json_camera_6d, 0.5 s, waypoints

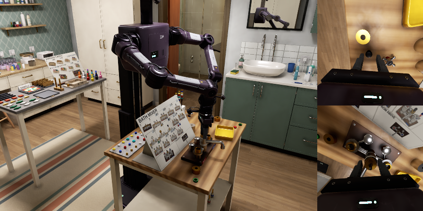R 253 163 1359, 1 92 39, -9 -39 92, 46. L 373 63 1774, 1 92 39, -53 34 -78, 37. Base. Camera 814, -1 -92 -40
{"right": {"position": [0.253, 0.163, 1.359], "rotation": [-0.996, 0.041, -0.082, -0.091, -0.391, 0.916], "gripper": 0.046}, "left": {"position": [0.373, 0.063, 1.774], "rotation": [0.848, 0.204, -0.489, -0.530, 0.338, -0.778], "gripper": 0.037}, "base": [0.000, 0.000, 0.000]}

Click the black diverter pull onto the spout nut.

{"right": {"position": [0.253, 0.162, 1.359], "rotation": [-0.370, 0.369, -0.853, -0.929, -0.142, 0.342], "gripper": 0.046}, "left": {"position": [0.373, 0.063, 1.774], "rotation": [0.848, 0.204, -0.490, -0.530, 0.338, -0.778], "gripper": 0.037}, "base": [0.000, 0.000, 0.001]}
